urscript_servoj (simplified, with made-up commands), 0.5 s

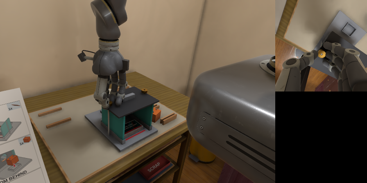R joints -18 39 -9 119 8 27 46, 514 80 177, 0 0 -100, 55 -84 0, 20, tips 0 -21 176, 30 15 177, 0 22 179, -30 16 177. Torso joints 977. Base. Camera 19 363 504, 69 -57 -45, -61 -79 7
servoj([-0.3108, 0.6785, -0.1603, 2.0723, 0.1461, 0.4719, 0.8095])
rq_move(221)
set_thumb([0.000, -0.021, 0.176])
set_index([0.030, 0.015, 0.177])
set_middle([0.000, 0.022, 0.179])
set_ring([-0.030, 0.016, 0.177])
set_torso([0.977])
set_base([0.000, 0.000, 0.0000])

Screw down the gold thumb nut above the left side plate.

servoj([-0.5475, 0.7257, -0.4354, 2.0713, 0.5222, 0.5540, 1.5770])
rq_move(246)
set_thumb([0.000, -0.016, 0.174])
set_index([0.030, 0.016, 0.177])
set_middle([0.000, 0.015, 0.177])
set_base([0.000, 0.000, -0.0004])
